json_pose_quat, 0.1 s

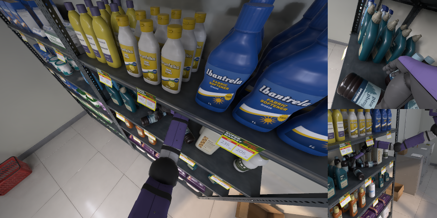R 594 350 1278, -11 16 -98, 53 85 8, 93, tips 15 -10 122, 21 103 119, 4 105 123, -13 105 119, -28 102 98. Base. Head 33 51. Camera 263 42 1864, 52 35 -78, 55 -83 0
{"arm": {"position": [0.594, 0.350, 1.278], "rotation": [0.074, -0.270, -0.958, -0.064], "gripper": 0.093, "thumb": [0.015, -0.010, 0.122], "index": [0.021, 0.103, 0.119], "middle": [0.004, 0.105, 0.123], "ring": [-0.013, 0.105, 0.119], "little": [-0.028, 0.102, 0.098]}, "base": [0.000, 0.000, 0.000], "head": [0.583, 0.894]}

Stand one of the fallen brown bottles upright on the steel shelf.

{"arm": {"position": [0.595, 0.350, 1.271], "rotation": [0.074, -0.268, -0.958, -0.064], "thumb": [0.015, -0.008, 0.122], "index": [0.021, 0.101, 0.120], "middle": [0.004, 0.103, 0.123], "ring": [-0.013, 0.103, 0.119], "little": [-0.028, 0.100, 0.099]}}
